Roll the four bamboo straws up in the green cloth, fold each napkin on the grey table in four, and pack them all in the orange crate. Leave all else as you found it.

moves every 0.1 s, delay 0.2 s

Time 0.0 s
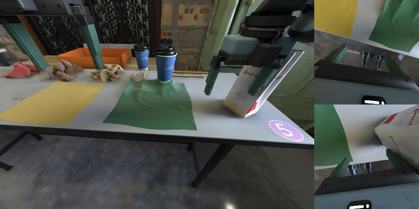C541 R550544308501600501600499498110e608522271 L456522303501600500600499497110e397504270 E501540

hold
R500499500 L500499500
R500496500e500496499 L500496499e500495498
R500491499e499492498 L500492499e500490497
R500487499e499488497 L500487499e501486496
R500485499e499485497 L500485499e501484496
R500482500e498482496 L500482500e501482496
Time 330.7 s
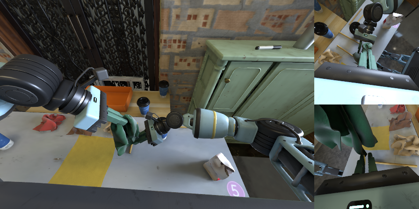C546 R473619302416550480477500597010e591579288 L475572300554582519533500406003e370533271 E503545

hold
hold
hold
hold
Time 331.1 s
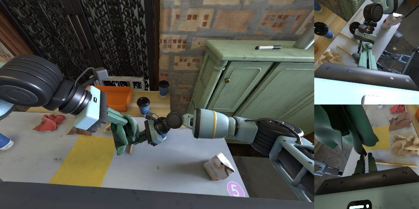C546 R473619302416550480477500597010e591579288 L475572300554582519533500406003e370533271 E503545

hold
hold
hold
hold
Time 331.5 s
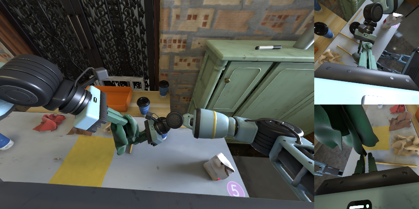C546 R473619302416550480477500597010e591579288 L475572300554582519533500406003e370533271 E503545

hold
hold
hold
hold
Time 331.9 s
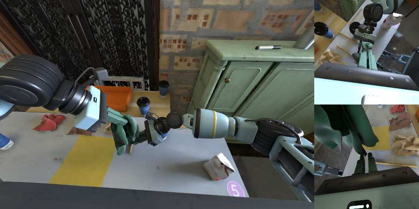C546 R473619302416550480477500597010e591579288 L475572300554582519533500406003e370533271 E503545

hold
hold
hold
hold
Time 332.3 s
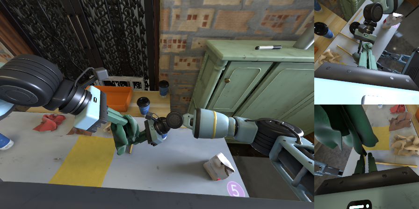C546 R473619302416550480477500597010e591579288 L475572300554582519533500406003e370533271 E503545

hold
hold
hold
hold
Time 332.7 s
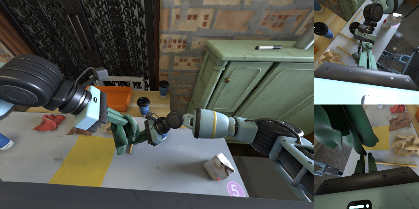C546 R473619302416550480477500597010e591579288 L475572300554582519533500406003e370533271 E503545

hold
hold
hold
hold
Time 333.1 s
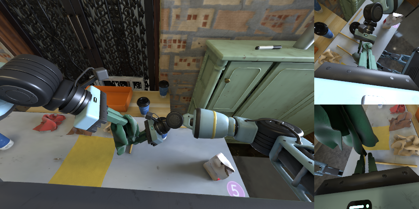C546 R473619302416550480477500597010e591579288 L475572300554582519533500406003e370533271 E503545

hold
hold
hold
hold
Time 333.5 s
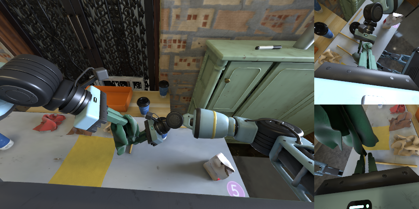C546 R473619302416550480477500597010e591579288 L475572300554582519533500406003e370533271 E503545

hold
hold
hold
hold
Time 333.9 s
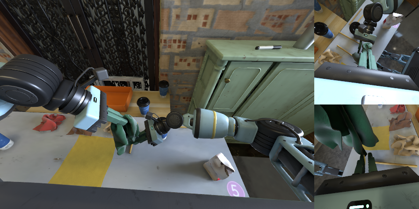C546 R473619302416550480477500597010e591579288 L475572300554582519533500406003e370533271 E503545

hold
hold
hold
hold
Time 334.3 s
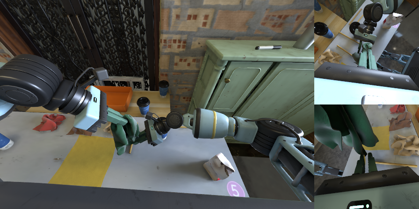C546 R473619302416550480477500597010e591579288 L475572300554582519533500406003e370533271 E503545

hold
hold
hold
hold
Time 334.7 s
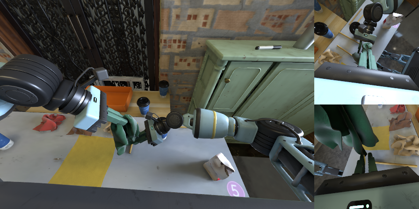C546 R473619302416550480477500597010e591579288 L475572300554582519533500406003e370533271 E503545

hold
hold
hold
hold
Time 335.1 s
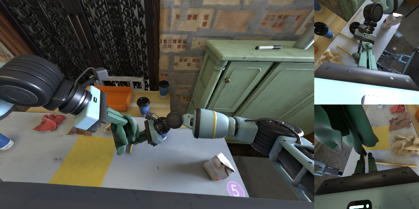C546 R473619302416550480477500597010e591579288 L475572300554582519533500406003e370533271 E503545

hold
hold
R500500500500500500495
R500500500500500500495
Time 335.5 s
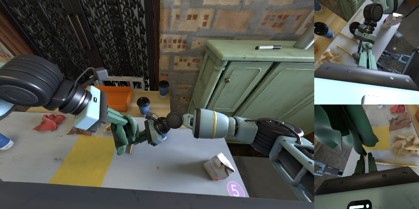C546 R473619302416550480477500597010e591579288 L475572300554582519533500406003e370533271 E503545

hold
hold
hold
hold
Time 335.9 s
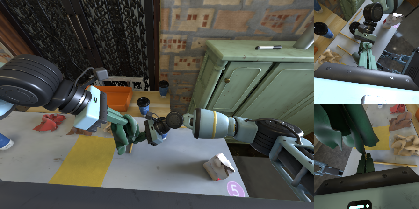C546 R473619302416550480477500597002e591579288 L475572300554582519533500406003e370533271 E503545

hold
hold
hold
hold
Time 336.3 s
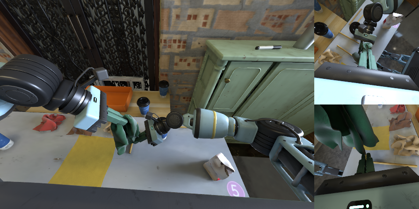C546 R473619302416550480477500597002e591579288 L475572300554582519533500406003e370533271 E503545

hold
hold
hold
hold
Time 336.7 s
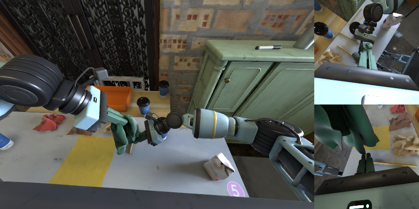C546 R473619302416550480477500597002e591579288 L475572300554582519533500406003e370533271 E503545

hold
hold
hold
hold
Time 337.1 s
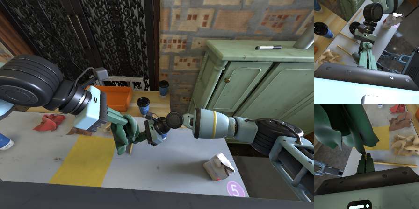C546 R473619302416550480477500597002e591579288 L475572300554582519533500406003e370533271 E503545

hold
hold
hold
hold
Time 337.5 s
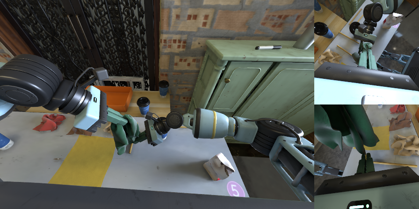C546 R473619302416550480477500597002e591579288 L475572300554582519533500406003e370533271 E503545

hold
hold
hold
hold
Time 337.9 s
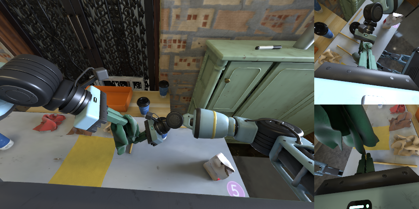C546 R473619302416550480477500597002e591579288 L475572300554582519533500406003e370533271 E503545

hold
hold
hold
hold
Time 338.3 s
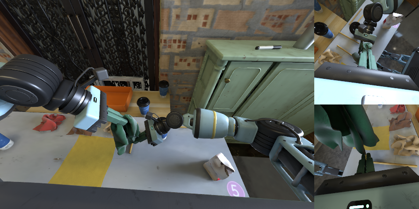C546 R473619302416550480477500597002e591579288 L475572300554582519533500406003e370533271 E503545

hold
hold
hold
hold
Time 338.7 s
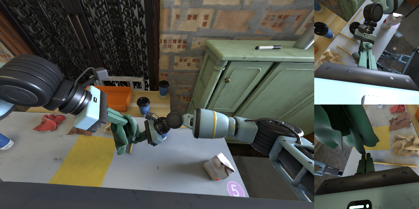C546 R473619302416550480477500597002e591579288 L475572300554582519533500406003e370533271 E503545

hold
hold
hold
hold
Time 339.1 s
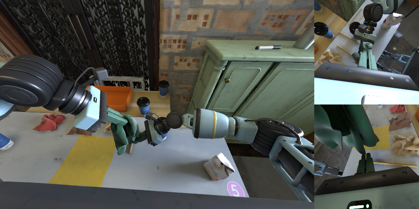C546 R473619302416550480477500597002e591579288 L475572300554582519533500406003e370533271 E503545

hold
hold
hold
hold
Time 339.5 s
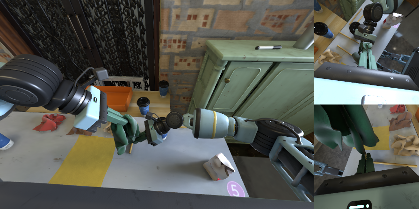C546 R473619302416550480477500597002e591579288 L475572300554582519533500406003e370533271 E503545

hold
hold
hold
hold
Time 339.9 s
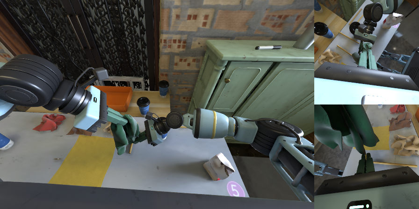C546 R473619302416550480477500597002e591579288 L475572300554582519533500406003e370533271 E503545

hold
hold
hold
hold
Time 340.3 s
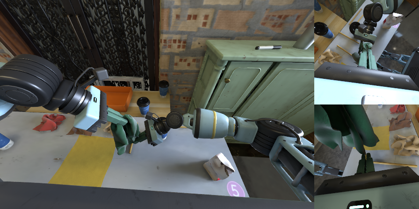C546 R473619302416550480477500597002e591579288 L475572300554582519533500406003e370533271 E503545

hold
hold
R507493499
R514486497
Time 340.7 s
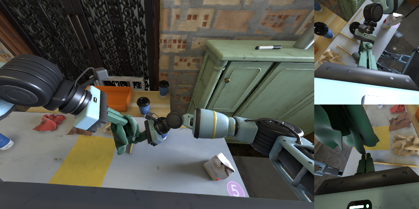C546 R473619302416550480477500597002e591579288 L475572300554582519533500406003e370533271 E503545

R518482496
R518483495
R517483496
R515484497e516488496
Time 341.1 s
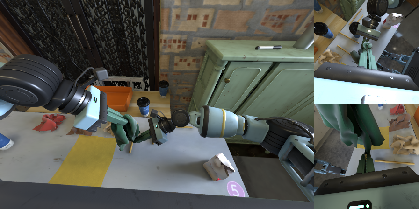C546 R479613301416550480477500597002e596576286 L475572300554582519533500406003e370533271 E503545

R509490498
R503496499
L500500500
R500500500
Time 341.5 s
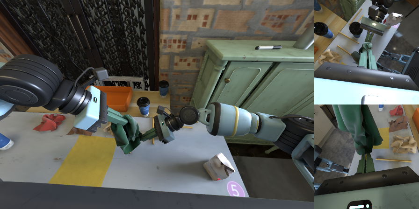C546 R484608300416550480477500597002e603571285 L475572300554582519533500406003e370533271 E503545

hold
hold
hold
hold
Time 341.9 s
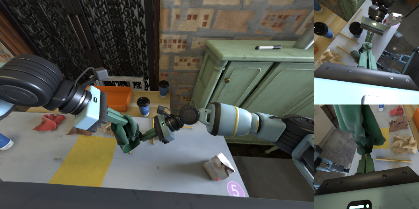C546 R484608300416550480477500597002e603571285 L475572300554582519533500406003e370533271 E503545

hold
hold
hold
hold
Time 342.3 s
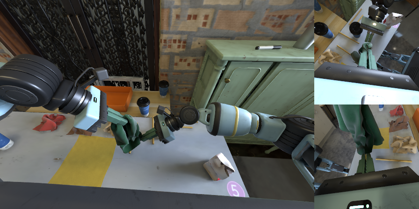C546 R484608300416550480477500597002e603571285 L475572300554582519533500406003e370533271 E503545

hold
hold
hold
hold
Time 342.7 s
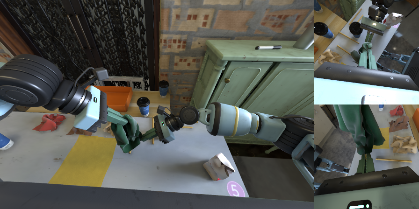C546 R484608300416550480477500597002e603571285 L475572300554582519533500406003e370533271 E503545

hold
hold
hold
hold
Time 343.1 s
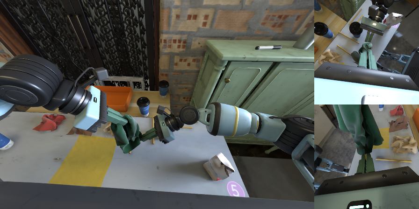C546 R484608300416550480477500597002e603571285 L475572300554582519533500406003e370533271 E503545

hold
hold
hold
hold
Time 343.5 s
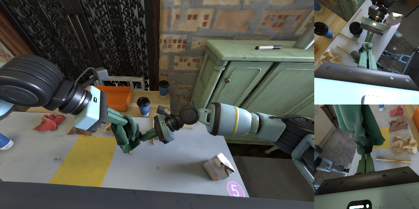C546 R484608300416550480477500597002e603571285 L475572300554582519533500406003e370533271 E503545

R511492500500504498500 L500502500
R522484499500507496500 L499505501
R528480499501509496500 L499506501
R527481498501509495500 L499506501
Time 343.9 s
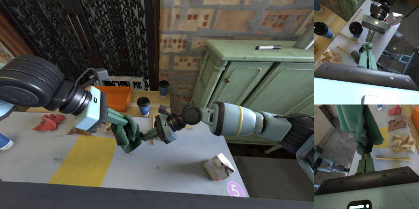C546 R487605300416552483481500598002e605570284 L475573300554582519533500406003e370533271 E503545

R526481499500509495500e523470488 L499505500
R526481499500508495500e522472486 L498505500
R527481499500508496500e522476483 L498506501
R527481499500509496500 L499506501
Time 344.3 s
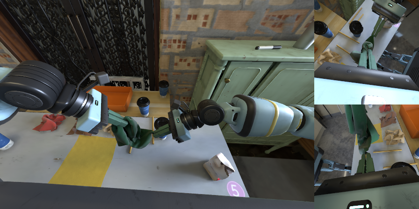C546 R499597299418558495494501600002e616557279 L474575300554582519533500406003e370534271 E503545

R527481498500509495500 L499505501
R525482498500508495500 L499505501
R515489499
R505497500500501499500
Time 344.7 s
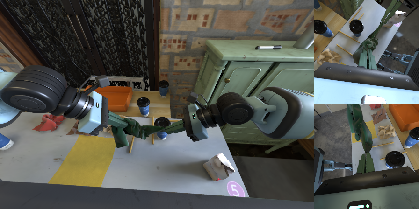C546 R511589298423563506507500600002e625547271 L473578301554582519534500406003e369536270 E503545

hold
hold
hold
hold
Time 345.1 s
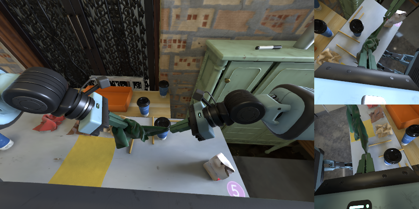C546 R513587298424564507510500600002e628545268 L473578301554582519534500406003e369536270 E503545

hold
hold
hold
hold
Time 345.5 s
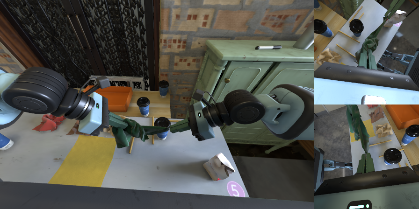C546 R513587298424564507510500600002e628545268 L473578301554582519534500406003e369536270 E503545

hold
hold
hold
hold
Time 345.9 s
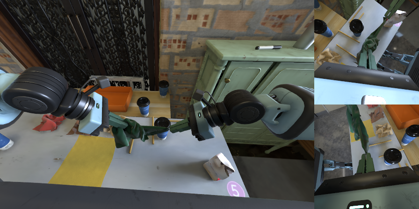C546 R513587298424564507510500600002e628545268 L473578301554582519534500406003e369536270 E503545

hold
hold
hold
R495488501500501500500 L501507500
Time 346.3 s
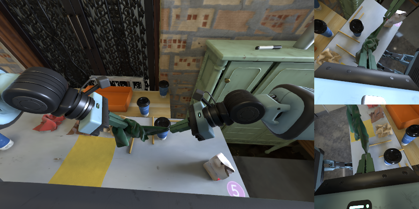C546 R513587298424564507510500600002e628545268 L473578301554582519534500406003e369536270 E503545

R489476502500503500500 L502513501
R486472502500503500500 L503516501
R487473502500503500500e490481508 L503516501
R487472502500503500500e491478507 L503515501
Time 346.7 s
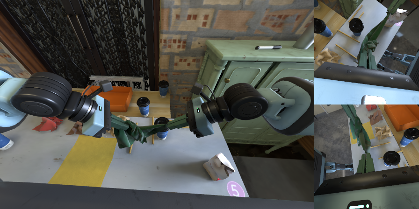C546 R510581299424564509512500599002e626543269 L474582301554582519534500406003e369537271 E503545

R487472502500503500500 L502515501
R487473502500502500500 L502516501
R488474502500502501500 L503515501500500500517
R492483501 L502509501
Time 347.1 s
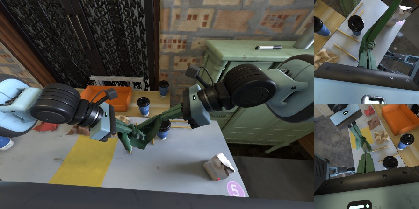C546 R505569300425565513517500599002e622534273 L475589302554582519534500406003e370540273 E503545

hold
L500500500
R501500500 L500500500500500500520
hold
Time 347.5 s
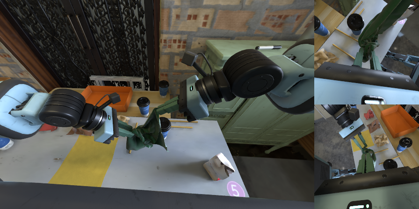C546 R502564300424564514518500598002e619530275 L476592302554582519534500406020e371542274 E503545

hold
hold
L498500500500500500517
L486501501501502497500
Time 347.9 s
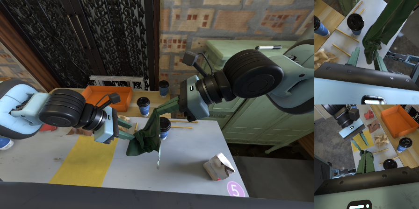C546 R502564300424564514518500598002e619531275 L476593302554582519533500406040e371542274 E503545

L474503501502503494519
L468504501502503493500
L467504502502504493519
L468503503502504492500
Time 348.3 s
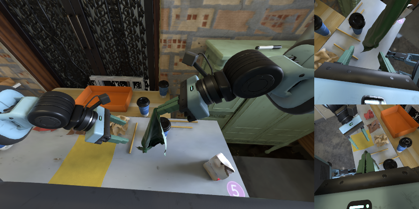C546 R502564300424564514518500598002e619531275 L468593303559578519531500405073e366544266 E503545

L470503502502503493500
L481502501502502496500
hold
hold
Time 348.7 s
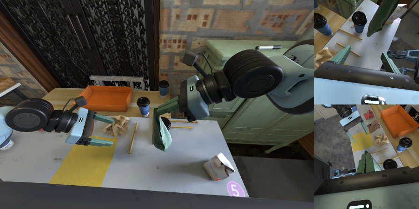C546 R502564300424564514518500598002e619531275 L455595304568571518526499403090e357548248 E503545

hold
hold
hold
hold
